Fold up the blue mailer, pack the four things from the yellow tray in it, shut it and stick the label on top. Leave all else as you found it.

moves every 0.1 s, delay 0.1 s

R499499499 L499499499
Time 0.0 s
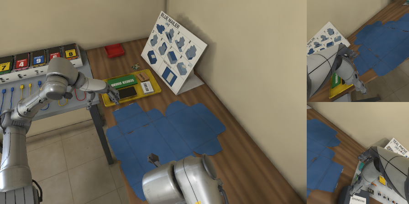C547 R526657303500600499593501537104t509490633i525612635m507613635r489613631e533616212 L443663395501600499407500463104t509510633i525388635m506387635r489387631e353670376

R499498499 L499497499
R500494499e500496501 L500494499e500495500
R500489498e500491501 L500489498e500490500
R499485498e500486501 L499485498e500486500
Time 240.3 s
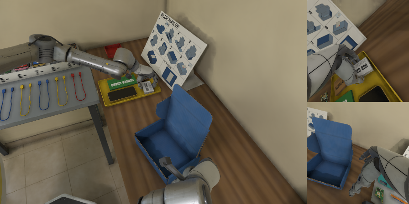C547 R524651317477591535586501552074t509490633i516612634m507547580r489544571e493609198 L488692454501600502404501471047t513481634i525417636m507417635r489456568e377622440

Lt501483497r500500497
Lt501482497m500509498r500500497
Lt501482497r500499497
Lt501482497r500499497
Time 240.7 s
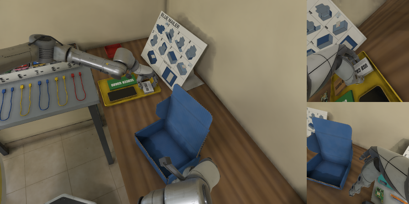C547 R524651317477591535586501552074t509490633i516612634m507547580r489544571e493609198 L488692454501600502404501471047t513481634i525418635m507418635r489456565e376622440

Lt501482497r500499497
Lt501482497r500499498
Lt501482497r500499498
Lt501482497r500498499
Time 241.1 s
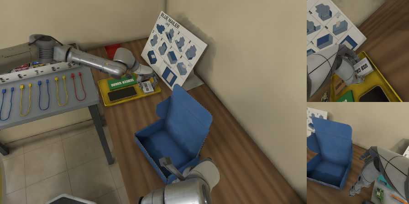C547 R524651317477591535586501552074t509490633i516612634m507547580r489544571e493609198 L488692454501600502404501471047t513481634i525418635m507418635r489454560e377622440

Lt501482497
Lt501482497
Lt501482497
Lt501482497
Lt501482497
Lt500482497
Lt500482497
Lt500482497
Lt500482497
Lt500482497
Lt500482497
Lt500482497
Lt500482497
Lt500482497
Lt500482497
Lt500482497
L499494499t500482497
L499483499t500482497
L498471498t500482497
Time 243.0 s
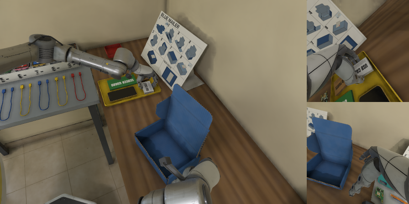C547 R524651317477591535586501552074t509490633i516612634m507547580r489544571e493609198 L488691454501600502404501471047t513481634i525418635m507418635r489453560e376621441

L496465494500499500500t500482497
L493466484500497500500t500482497
L489474468500494500500t500482497
L485483455500492500500t500482497
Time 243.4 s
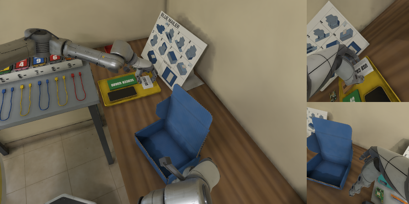C547 R524651317477591535586501552074t509490633i516612634m507547580r489544571e493609198 L486677450501600503405502468047t513481634i525418635m507418635r489453560e372616443

L482489448499490500500t500482497e495506499
L481491446499490500500t500482497
L481492447500490501500t500482497
L481492448500491501500t500482497
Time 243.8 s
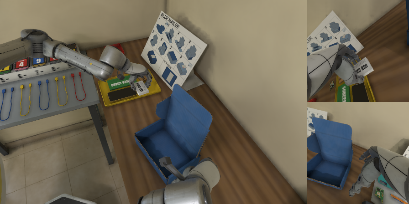C547 R524651317477591535586501552074t509490633i516612634m507547580r489544571e493609198 L479672428502600503411503455047t513481634i525418635m507418635r489453560e370620442

L481492447499491501500t500482497
L481493446499490501500t500482497e518514492
L483492446500490501500t500482497e526514489
L487491445500491501500t500482497
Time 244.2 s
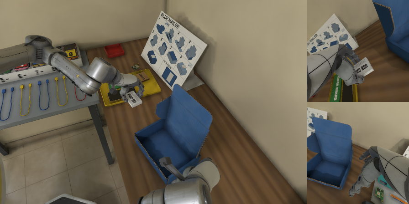C547 R524651317477591535586501552074t509490633i516612634m507547580r489544571e493609198 L471669407502600503418503442047t513481634i525418635m507418635r489453560e375626439

L492492444500493501500t500482497
L500495444500495502500t500482497
L511497447500499502500t499482497e548513473
L521499449500503501500t499482497e548508471
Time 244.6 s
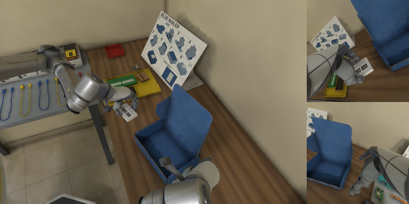C547 R524651317477591535586501552074t509490633i516612634m507547580r489544571e493609198 L470666384501600503424502435047t513481634i525418635m507418635r489453560e393633429

L528500451500505500500t499482497e546505470
L531501454499505500500t499482497e544503468
L533500456499506500500t499482497e541500468
L536501459500505500500t499482497e538498468
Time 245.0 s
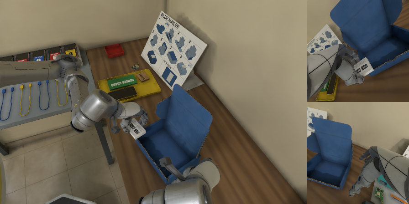C547 R524651317477591535586501552074t509490633i516612634m507547580r489544571e493609198 L482667364500600503420502440047t513481634i525418635m507418635r489453560e411635416

L541502466500503500500t499482497e536495467
L545503472t499482497e533494467
L547504475499501499500t499482497e530493467
L542510480t499482497e523496470
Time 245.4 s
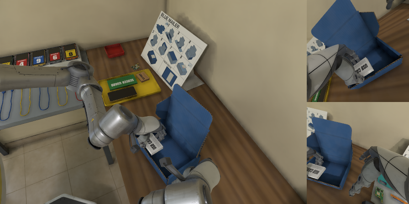C547 R524651317477591535586501552074t509490633i516612634m507547580r489544571e493609198 L500668349499600503418501443047t513481634i525419635m507418635r489453560e426632402

L530522488t499482497e512503478
L518532496t499482497e503510486
L509536502t499482497e497514492
L505534505t499482497e494514495
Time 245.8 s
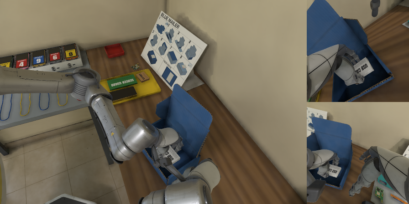C547 R524651317477591535586501552074t509490633i516612634m507547580r489544571e493609198 L512678345499600503418501443047t513481634i525419635m507418635r489453560e429634394

L503528505t499482497e495512496
L501522503t499482497e495510497
L499518502t499482497e496508497
L498512501t499482497e497505498
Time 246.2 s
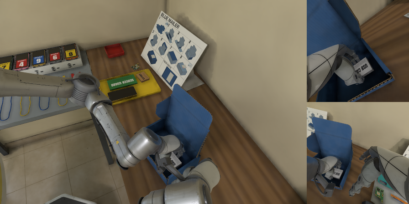C547 R524651317477591535586501552074t509490633i516612634m507547580r489544571e493609198 L514690346499600502418501443047t513481634i525419635m507418635r489453560e427638393

L498506501t499482497
L498501501500500499500t499482497
Lt499482497
Lt499482497
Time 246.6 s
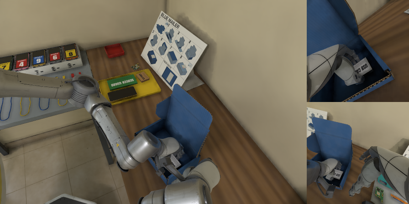C547 R524651317477591535586501552074t509490633i516612634m507547580r489544571e493609198 L514692346500600503417502444047t513481634i525419635m507418635r489453560e427639393

Lt499482497
Lt499482497
Lt499482497
L499500500t499482497
Lt499482497
Lt499482497
Lt499482497
Lt499482497
Lt499482497
Lt499482497
Lt498482497i500508499
Lt498482497
Lt498482497
Lt498482497
Lt499490499i499505500m500505499
Lt500499500i500501500m500501500
Lt500501500i500499500m500499500
hold
Lt500501500i500499500m500499500
Li500499500m500499500
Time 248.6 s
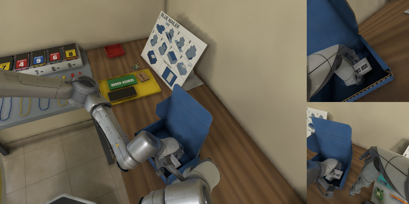C547 R524651317477591535586501552074t509490633i516612634m507547580r489544571e493609198 L514692346500600503418502443051t513484634i526417635m507417635r489453560e427639393

Lt499504500i500495500m500495500
Lt499506500i500493500m500493500r500502505
Lt499505500r500503507
Lr500503507
Lr500501506
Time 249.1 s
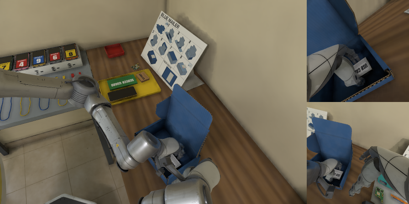C547 R524651317477591535586501552074t509490633i516612634m507547580r489544571e493609198 L514692346500600503418502443063t512489634i526410635m507410635r489456566e427639393

hold
Lr500500503
Lt500499500
hold
hold
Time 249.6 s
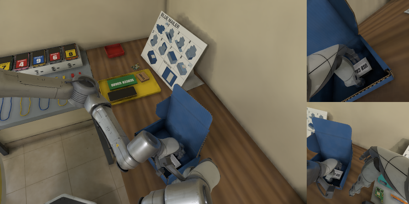C547 R524651317477591535586501552074t509490633i516612634m507547580r489544571e493609198 L514692346500600503418502443063t512489634i526410635m507410635r489457571e427639393

hold
hold
L498499502
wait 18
L497485499t500498500i500502500m500502500
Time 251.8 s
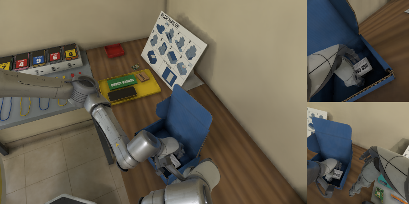C547 R524651317477591535586501552074t509490633i516612634m507547580r489544571e493609198 L514692346500600503418502443063t512489634i526410635m507410635r489457571e427639393

L495470499t500497500i499502500
L494460498t501488499i499506500m500506499r500500498e507484506
L493458498t500499500i500501500m500501500r500501500e508482507
L487458503r500500501e503484511
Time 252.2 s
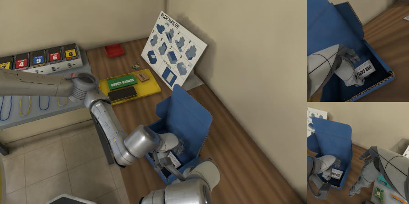C547 R524651317477591535586501552074t509490633i516612634m507547580r489544571e493609198 L512680346501600502418502443053t513482634i525414635m507414635r489456570e429634396

L477464508r500500501e496489517
L464476515
L454489521
L450495527500499501500
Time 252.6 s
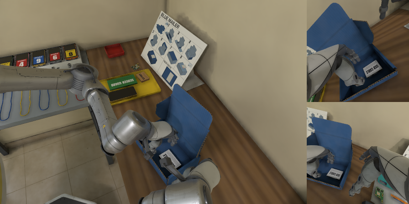C547 R524651317477591535586501552074t509490633i516612634m507547580r489544571e493609198 L501668350501600502417502444058t513486634i526412635m507412635r489457571e422633406

L451497531500498501500e466505533
L457497536500496501500e465501533
L463498541500495502500e463499532
L466498545500494502500e461498530
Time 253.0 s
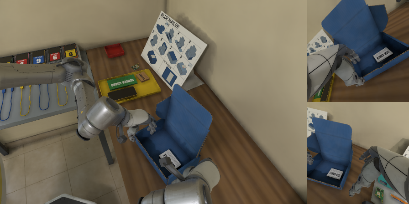C547 R524651317477591535586501552074t509490633i516612634m507547580r489544571e493609198 L482666363502600502420503440058t512486634i526412635m507412635r489457571e407635420

L468499546501494501500e459496529
L471500547501495501500e458493528
L477501549500496501500e457489527
L486502553
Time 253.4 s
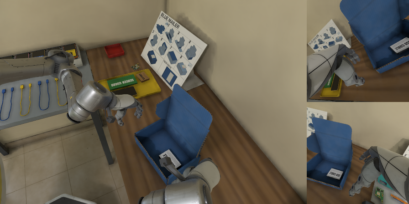C547 R524651317477591535586501552074t509490633i516612634m507547580r489544571e493609198 L470666383500600502424502435058t512486634i526412635m507412635r489457571e389632432

L495504556500501500500
L502504556501502500500
L507503554501503500500
L509503553500503500500e480483511
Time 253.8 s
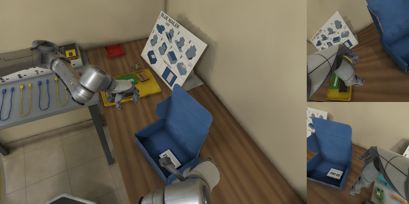C547 R524651317477591535586501552074t509490633i516612634m507547580r489544571e493609198 L469668406500600502424501435058t512486634i526412635m507412635r489457571e374625440

L511504553500503499500e484484509
L511505553500503499500e487487507
L510505554500503499500e490490505
L509505555501503499500e493492504
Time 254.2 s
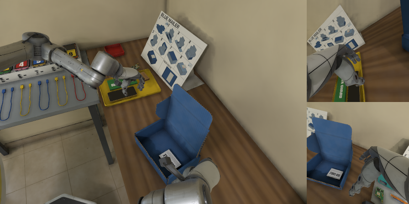C547 R524651317477591535586501552074t509490633i516612634m507547580r489544571e493609198 L474670429499600502421500439058t512486634i526412635m507412635r489457571e368619443

L509506555501504499500e497495502
L510505554501504499500e501495501
L510504553500503498500e506494501
L510503553500503498500
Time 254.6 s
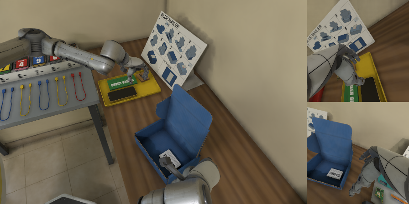C547 R524651317477591535586501552074t509490633i516612634m507547580r489544571e493609198 L478673452499600502417501444058t512486634i526412635m507412635r489457571e368615444

L510503552501503499500
L509502545501503499500
L506502536
L503500520501501499500
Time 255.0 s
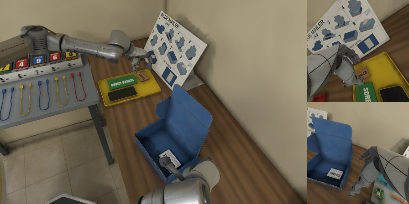C547 R524651317477591535586501552074t509490633i516612634m507547580r489544571e493609198 L482674473500600501415501447058t512486634i526412635m507412635r489457571e373614444

L501499506
L500499499
hold
hold
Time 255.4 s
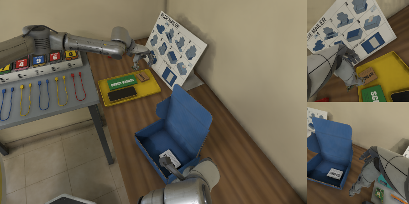C547 R524651317477591535586501552074t509490633i516612634m507547580r489544571e493609198 L483674476501600502415502448058t512486634i526412635m507412635r489457571e374614443

hold
hold
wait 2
L499499498
hold
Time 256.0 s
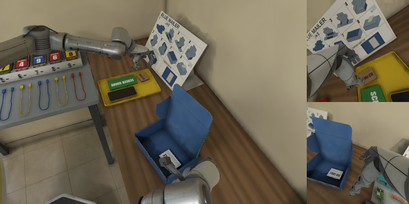C547 R524651317477591535586501552074t509490633i516612634m507547580r489544571e493609198 L483674476501600502415502448058t512486634i526412635m507412635r489457571e374614443

hold
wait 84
L499512501
L498525502
L497531501
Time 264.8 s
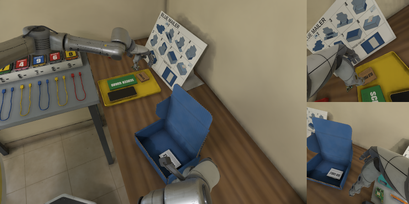C547 R524651317477591535586501552074t509490633i516612634m507547580r489544571e493609198 L483678476501600502415502448058t512486634i526412635m507412635r489457571e374617442

L497528500
L497526499
L498522498
L499513498e506505497
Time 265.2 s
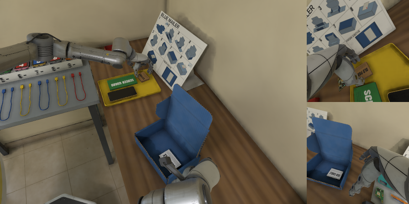C547 R524651317477591535586501552074t509490633i516612634m507547580r489544571e493609198 L482690476501600502415502448058t512486634i526412635m507412635r489457571e375623440

Le504500499
hold
hold
hold
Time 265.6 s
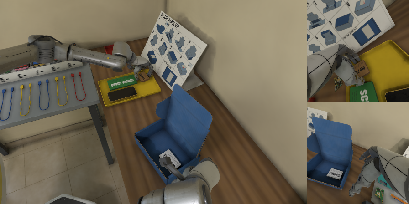C547 R524651317477591535586501552074t509490633i516612634m507547580r489544571e493609198 L482692476501600502415502448058t512487634i526412635m507412635r489457571e376623440

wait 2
Lt500499500m500501500
Lt501496500i500504500m500504500
Lt501495500i500505500m500505500
Lt501495500i500505500m500505500
Lt501496500i500505500m500505500
Lt500501500i500502500m500501500
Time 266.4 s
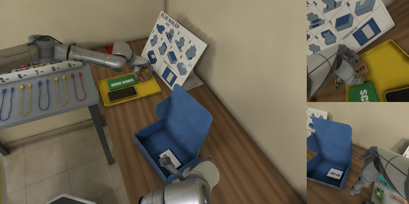C547 R524651317477591535586501552074t509490633i516612634m507547580r489544571e493609198 L482692476501600502415502448050t513483634i526417636m507417636r489457571e376623440

Lt500494499i499503499m500503499r500500499
Lt501486498i499505499m500505498r500500497
Lt501481497i499507499m499508498
Lt501482497r500500497
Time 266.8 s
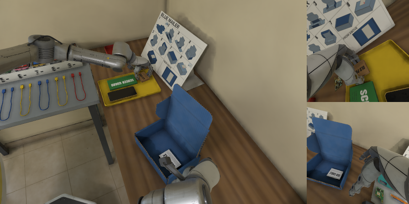C547 R524651317477591535586501552074t509490633i516612634m507547580r489544571e493609198 L482692476501600502415502448048t513481634i525418635m507418635r489457569e376623440

Lt501482497i499509499m500509498r500500497
Lt501482497r500500497
Lt501483497r500500497
Lt501482497r500499497
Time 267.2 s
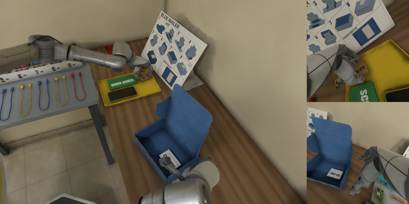C547 R524651317477591535586501552074t509490633i516612634m507547580r489544571e493609198 L482692476501600502415502448047t513481634i525418635m507418635r489457565e376623440

Lt501482497m499509498r500499497
Lt501482497r500499497
Lt501482497
Lt501482497r500499498
